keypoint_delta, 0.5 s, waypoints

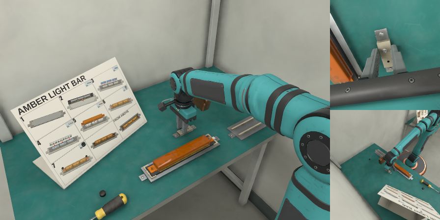R 63 703 757, 0 100 0, -55 0 84, 23. Camera 732, 0 63 78, 100 1 0

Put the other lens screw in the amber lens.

R499501500490501518513501482
